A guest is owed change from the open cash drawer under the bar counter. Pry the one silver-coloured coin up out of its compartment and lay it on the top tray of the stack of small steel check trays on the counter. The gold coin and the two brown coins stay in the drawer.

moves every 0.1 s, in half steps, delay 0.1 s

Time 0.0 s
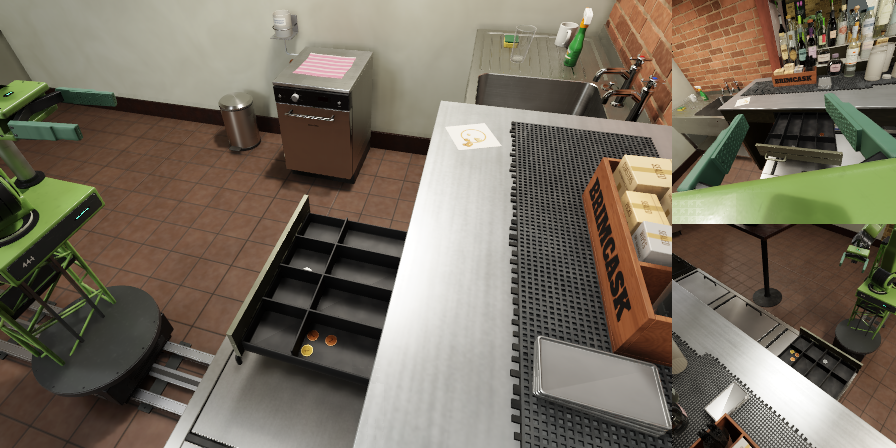C546 R406573384599510499500494400104e268493432

hold
B503500500
B509500501
B518500503
B528500504
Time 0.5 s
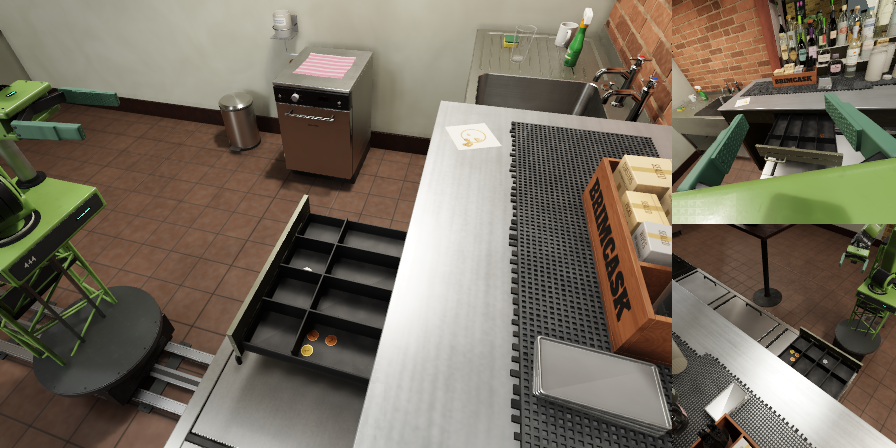C546 R408573383599510499500494400104e269493432

B537500505
B544500505
B550499506
B556499507
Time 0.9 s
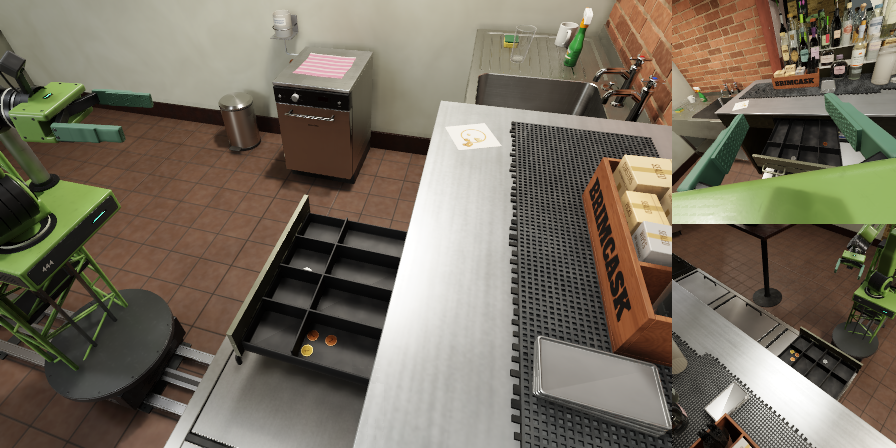C546 R425573381599510501501494400104e284493428

B560499508
B563498508
B564498508
B564498509
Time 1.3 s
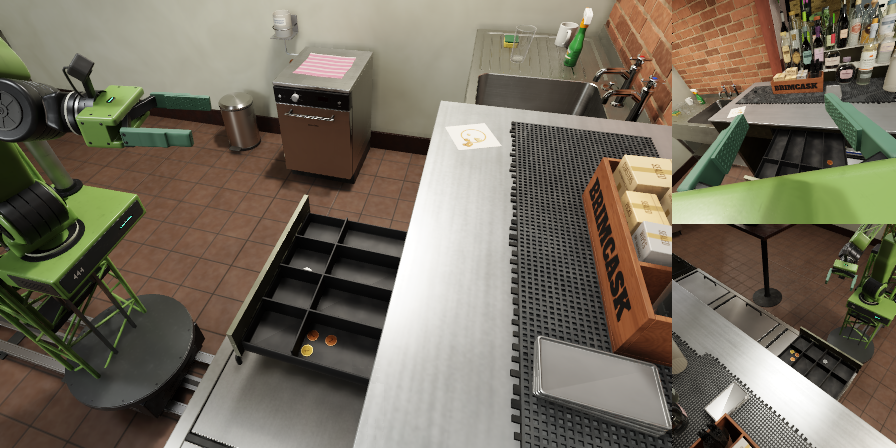C546 R452573377599510503504494400104e309493421

B563497509
B560496508
B556497507
B551497506
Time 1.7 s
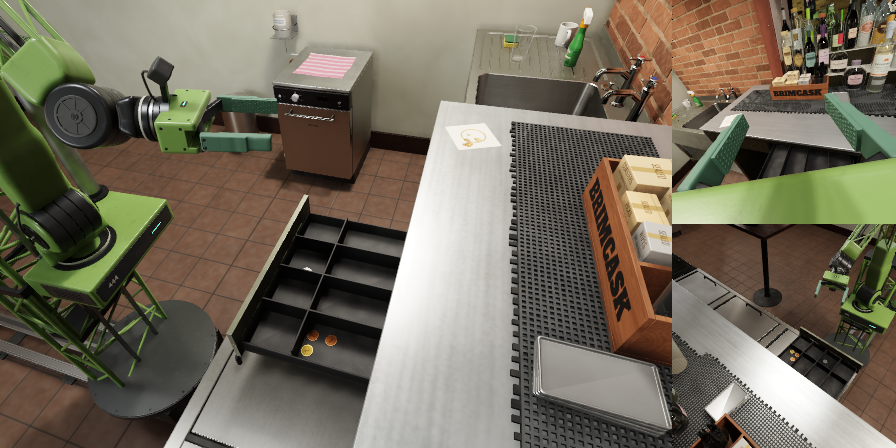C546 R480573373599510506506494400104e335493413

B544497506
B537497505
B529497504
B520499502
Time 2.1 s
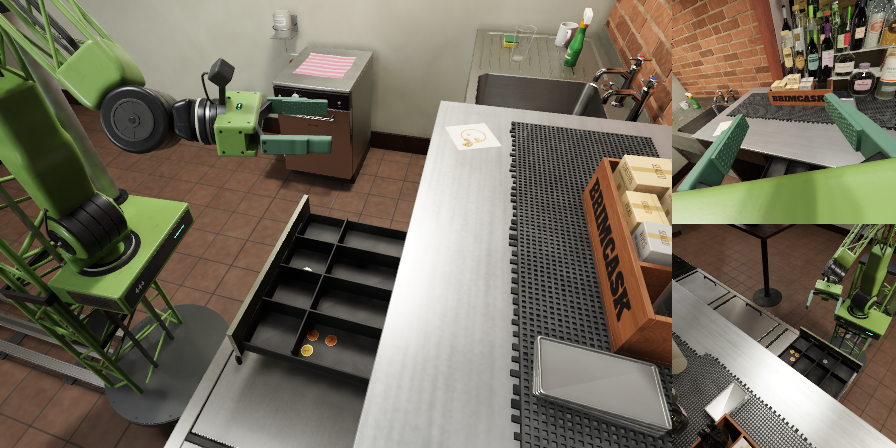C546 R499573371599510507508494401104e355493408

B511500501
hold
hold
hold
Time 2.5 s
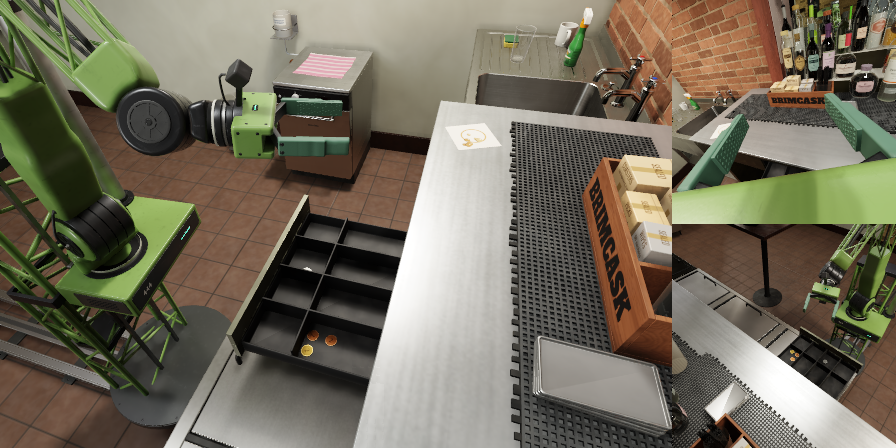C546 R503573370599510508508494401104e361493407

hold
hold
hold
R497510503496500509460
R492522508492500518460
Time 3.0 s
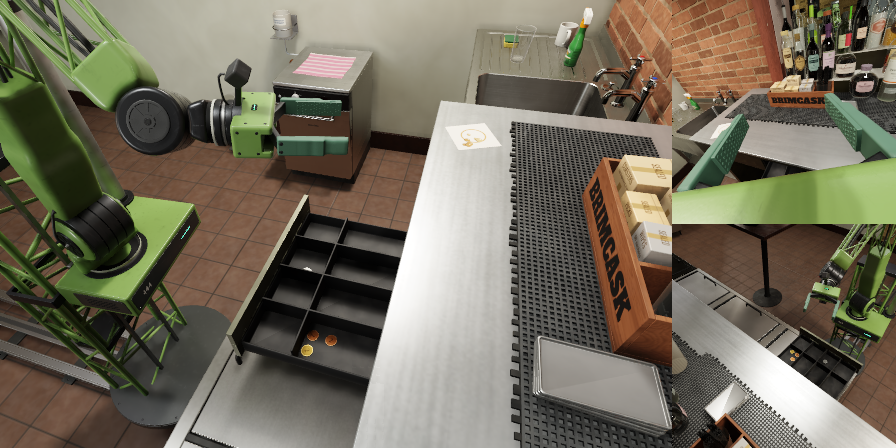C546 R502573370599511507508494401104e360493407

R488530512488500528460
R487540514488500532460
R483548519488498534460
R481554520486498533465
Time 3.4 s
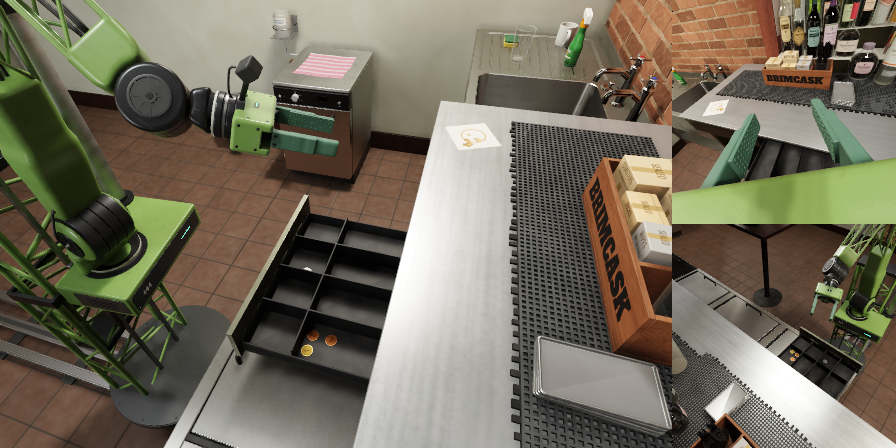C546 R500581373595532506511487401061e356493409

R479558519486496533500
R479564519486494533500
R482562516487494531500
R482558516487492529500
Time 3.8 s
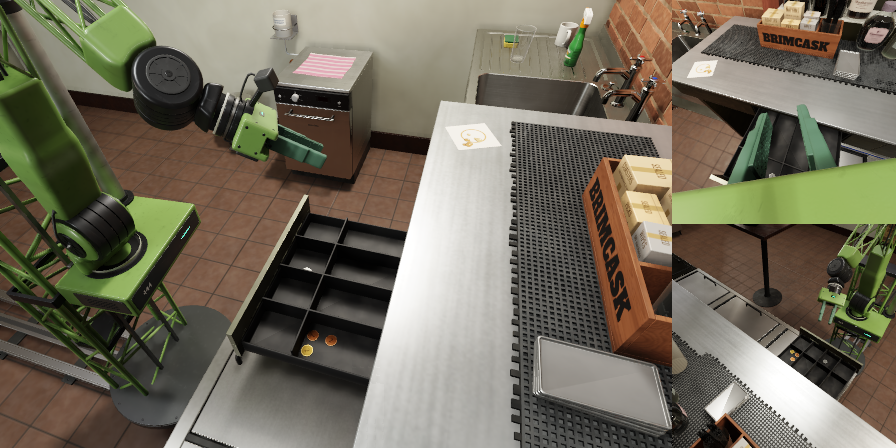C546 R495594377584554504518480404034e355493411

R483554514488492528500
R486552513490492524500
R486550512490492524500
R485550509490492524500
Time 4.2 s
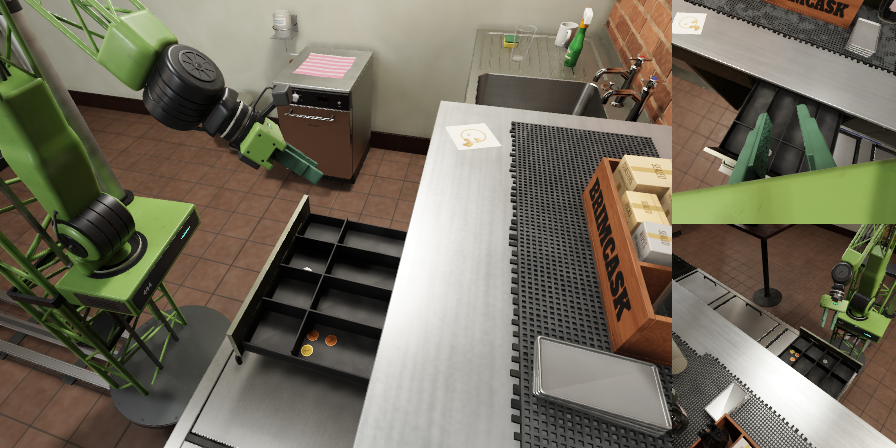C546 R492605381572569504528476407034e358493410

R487550510490490524500
R484552511490488524500
R484558511489486526500
R484562511488486523500
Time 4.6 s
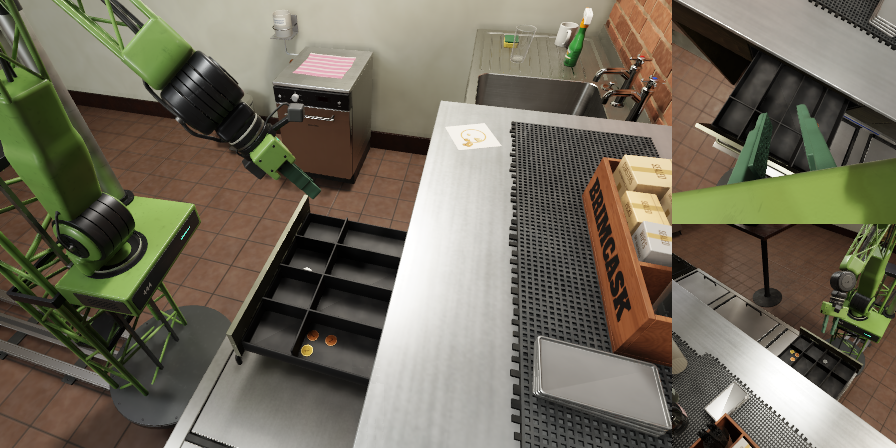C546 R489617383558581503539475411034e364494409

R488562508486484518500
R486562507486482513500
R488562508487482516500
R487564510489482521500
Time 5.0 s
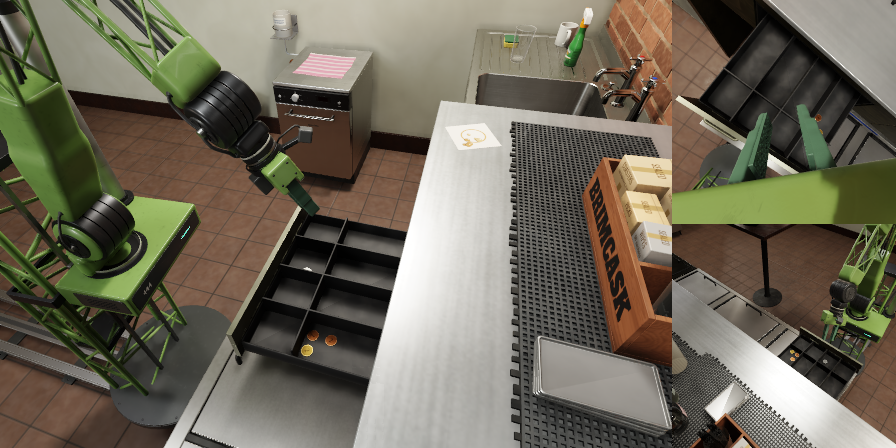C546 R486630385547588500553472420034e374495407

R486564507491482527500
R486560507493482527500
R487556505493480525500
R487552505493478525500
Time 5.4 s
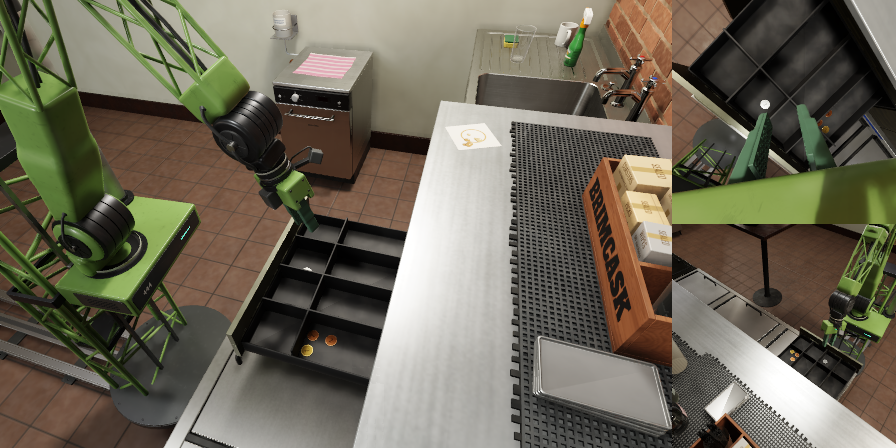C546 R483644386530595499568478430034e386498405

R487546505495478526500
R489540504496478524500
R490534502499478523500
R492526503499480522500
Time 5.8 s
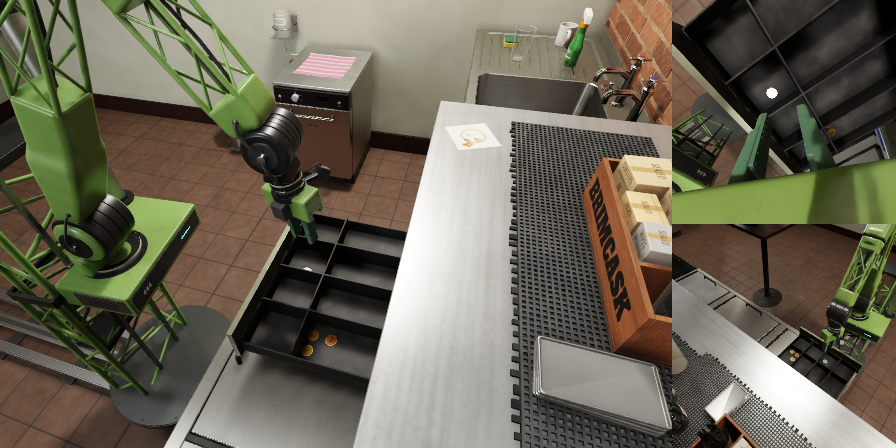C546 R480654387511599499582490444034e399502403

R492518503499482517500
R495512502500488511500
hold
R500502500501498503500
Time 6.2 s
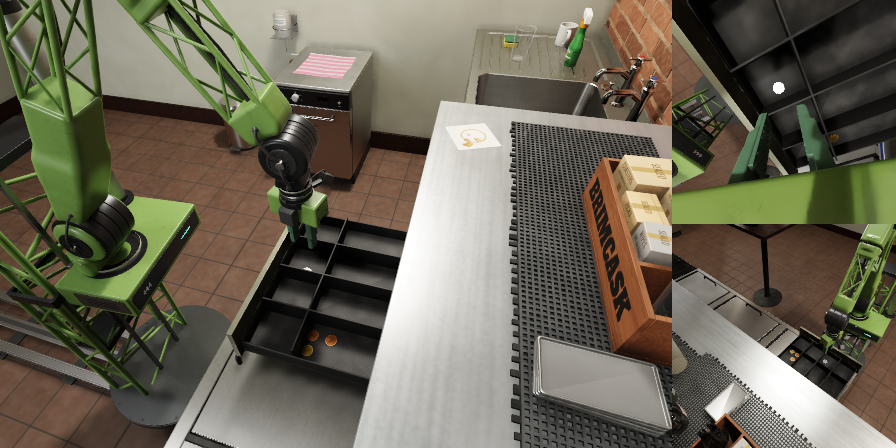C546 R479657388501600500588499453034e407504402

hold
hold
hold
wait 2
R497518503
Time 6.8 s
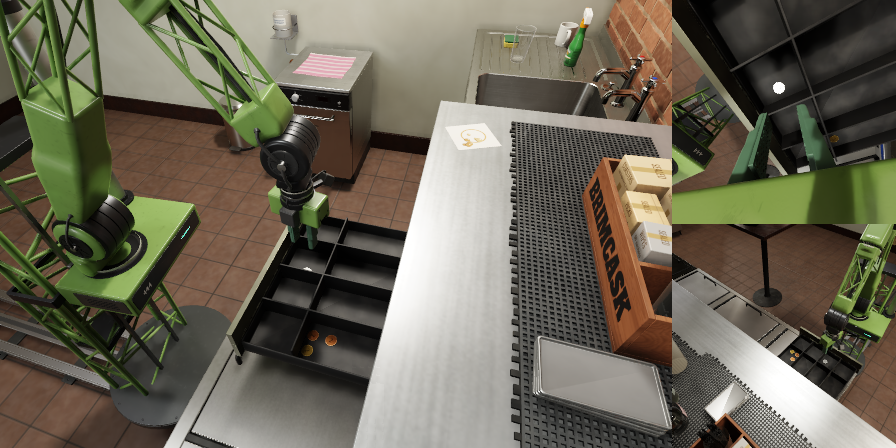C546 R479657388500600500589500454034e407505402

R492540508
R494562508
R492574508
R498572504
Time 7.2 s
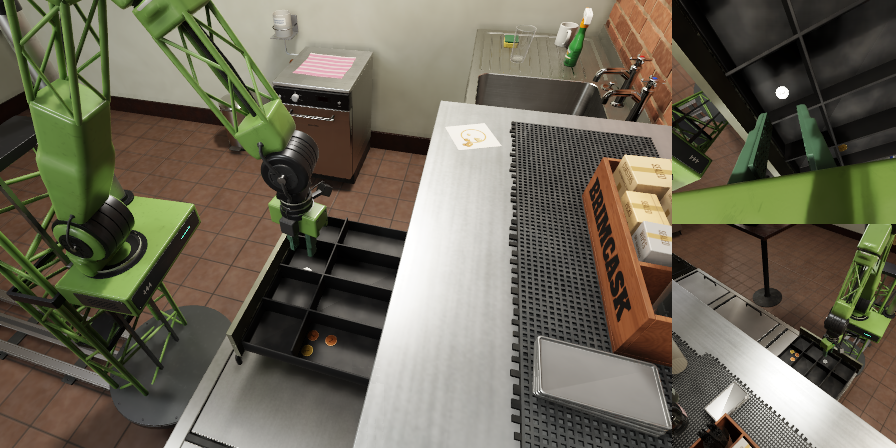C546 R478667389500600500589500454034e413507402

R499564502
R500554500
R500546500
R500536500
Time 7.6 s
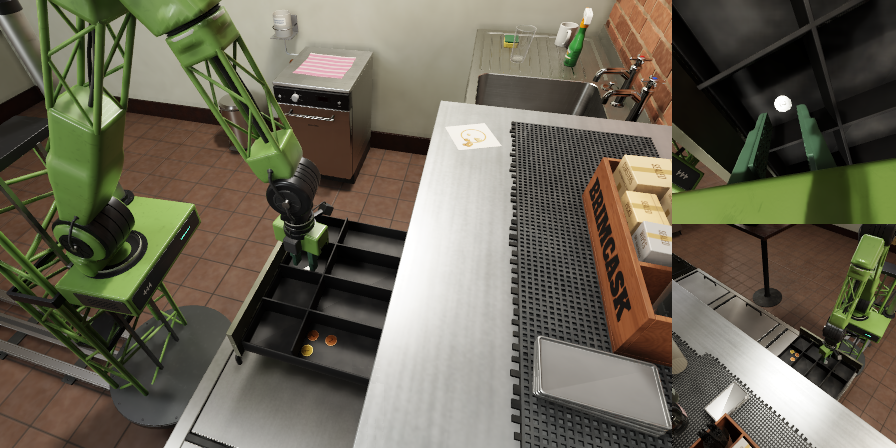C546 R478681389500600500589500454034e426513399

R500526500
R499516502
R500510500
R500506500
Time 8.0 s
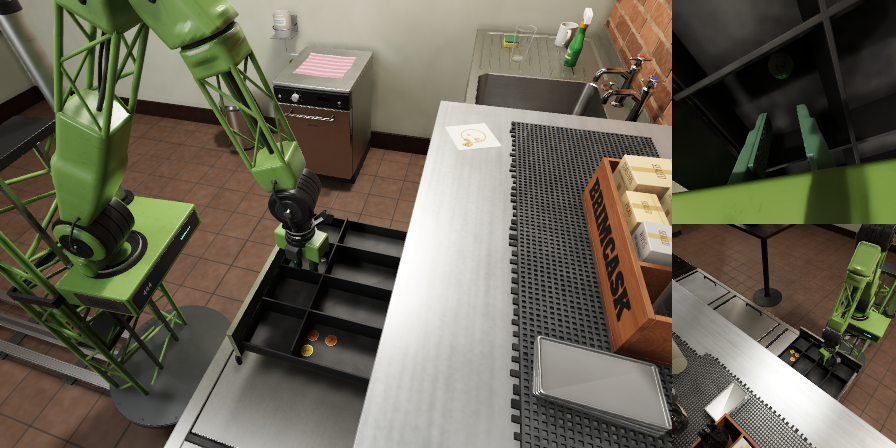C546 R478686390500600500589500454034e432517398

R500506500
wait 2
R504490506500496500500
R510478513500492500500
R521480527500490500500
